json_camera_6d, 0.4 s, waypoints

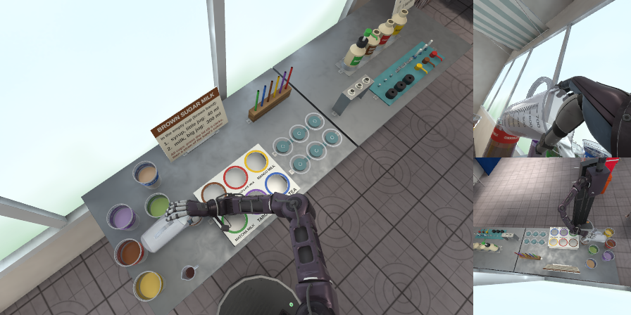R -208 225 949, -84 51 18, -46 -50 -74, 81, tips 4 -14 101, 20 86 105, 1 86 105, -15 84 102, -25 97 79. Base. Camera 1186, 2 -38 -93
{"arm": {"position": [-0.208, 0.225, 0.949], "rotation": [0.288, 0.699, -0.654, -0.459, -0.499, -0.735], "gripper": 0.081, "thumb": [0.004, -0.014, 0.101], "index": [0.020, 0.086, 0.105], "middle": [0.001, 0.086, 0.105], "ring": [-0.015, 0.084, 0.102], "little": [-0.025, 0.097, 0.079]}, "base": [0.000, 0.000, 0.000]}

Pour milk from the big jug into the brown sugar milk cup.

{"arm": {"position": [-0.207, 0.225, 0.949], "rotation": [0.290, 0.698, -0.655, -0.453, -0.503, -0.736], "gripper": 0.072, "thumb": [0.004, 0.030, 0.104], "index": [0.019, 0.072, 0.107], "middle": [0.003, 0.068, 0.105], "ring": [-0.013, 0.064, 0.102], "little": [-0.024, 0.098, 0.077]}, "base": [0.000, 0.000, 0.000]}
